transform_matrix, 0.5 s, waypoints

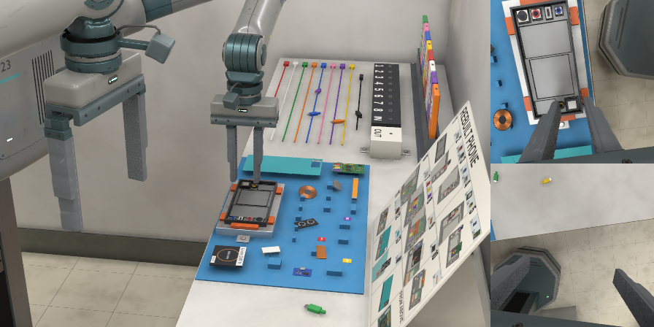R 523 -323 314, 0 0 -100, 0 -100 0, 128. L 426 268 46, 0 0 -100, -96 -28 0, 36. Base. Camera 1047 -1011 768, -39 81 -44, 90 43 -1
right matrix: 1.000 -0.001 -0.002 0.523 -0.001 -1.000 -0.001 -0.323 -0.002 0.001 -1.000 0.314; gripper: 0.128
left matrix: 0.281 -0.960 -0.003 0.426 -0.960 -0.281 0.001 0.268 -0.002 0.003 -1.000 0.046; gripper: 0.036
base: 0.000 0.000 0.000

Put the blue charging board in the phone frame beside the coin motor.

right matrix: 1.000 -0.001 -0.002 0.523 -0.001 -1.000 0.000 -0.323 -0.002 0.000 -1.000 0.314
left matrix: 0.281 -0.960 0.011 0.462 -0.959 -0.282 -0.029 0.234 0.031 -0.002 -1.000 0.057; gripper: 0.016
